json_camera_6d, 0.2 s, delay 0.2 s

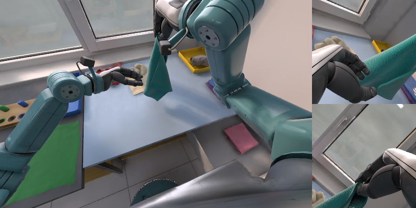R 10 -215 353, -23 4 97, -34 -94 -4, 0, tips 14 37 126, 21 52 126, 3 50 126. L -64 -90 430, 93 18 32, 14 64 -76, 28, tips 15 -25 125, 21 -68 125, 4 -68 125. Base. Head -20 54. Camera 1204, 0 -58 -81
{"right": {"position": [0.010, -0.215, 0.353], "rotation": [-0.913, 0.335, -0.235, -0.335, -0.941, -0.038], "gripper": 0.000, "thumb": [0.014, 0.037, 0.126], "index": [0.021, 0.052, 0.126], "middle": [0.003, 0.050, 0.126]}, "left": {"position": [-0.064, -0.090, 0.430], "rotation": [0.335, -0.747, -0.574, 0.135, 0.641, -0.755], "gripper": 0.028, "thumb": [0.015, -0.025, 0.125], "index": [0.021, -0.068, 0.125], "middle": [0.004, -0.068, 0.125]}, "base": [0.000, 0.000, 0.000], "head": [-0.351, 0.951]}

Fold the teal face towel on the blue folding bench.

{"right": {"position": [0.010, -0.215, 0.352], "rotation": [-0.912, 0.335, -0.235, -0.335, -0.941, -0.038], "gripper": 0.000, "thumb": [0.016, 0.056, 0.119], "index": [0.020, 0.041, 0.121], "middle": [0.005, 0.044, 0.123]}, "left": {"position": [-0.061, -0.090, 0.432], "rotation": [0.334, -0.747, -0.574, 0.136, 0.641, -0.755], "gripper": 0.028, "thumb": [0.015, -0.025, 0.124], "index": [0.021, -0.068, 0.125], "middle": [0.004, -0.068, 0.125]}, "base": [0.000, 0.000, 0.000], "head": [-0.350, 0.951]}
